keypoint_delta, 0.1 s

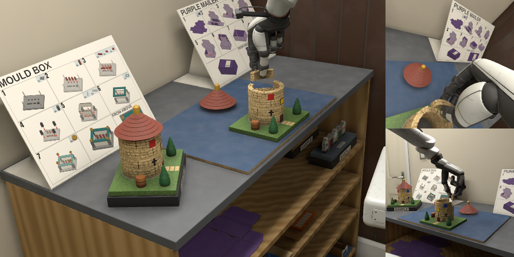R 163 553 1531, 0 100 0, -17 0 98, 5, tips 21 52 176, 34 77 178, 8 79 178, -14 60 80, -31 59 72. Base. Camera 708, -3 43 90, 100 6 0

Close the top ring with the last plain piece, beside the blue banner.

R501500499497500507499500497t501512496i499494498m500495498r500500500l501500501
